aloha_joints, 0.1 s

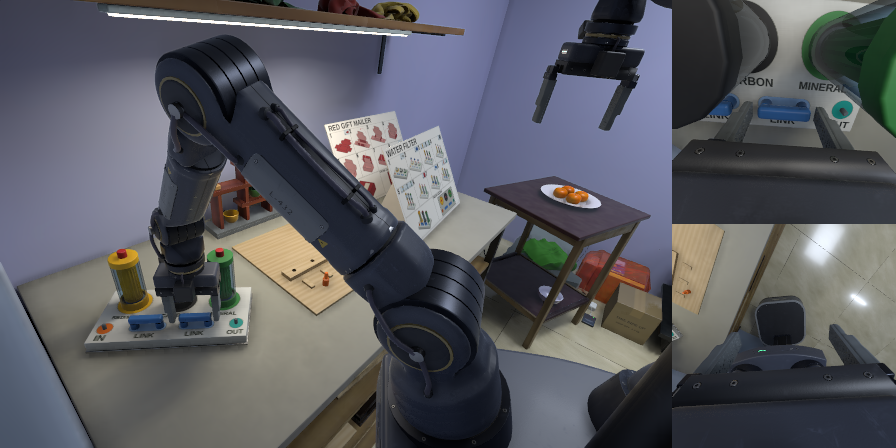R joints -40 26 -10 62 -13 102 29, 441 -64 486, 0 0 -100, 0 -100 0, 110. L joints 72 33 9 94 -22 37 -35, 240 609 56, 0 0 -100, 26 -97 0, 76. Torso joints 574. Base. Camera -250 300 603, 86 6 -50, 12 -99 8
[1.260, 0.581, 0.153, 1.634, -0.376, 0.639, -0.617, 0.69, -0.701, 0.455, -0.169, 1.085, -0.229, 1.787, 0.514, 1.00, 0.574, 0.000, 0.000, 0.000]

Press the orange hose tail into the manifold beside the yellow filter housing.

[1.261, 0.562, 0.158, 1.638, -0.370, 0.654, -0.622, 0.69, -0.701, 0.455, -0.169, 1.086, -0.229, 1.786, 0.514, 1.00, 0.574, 0.000, 0.000, 0.000]
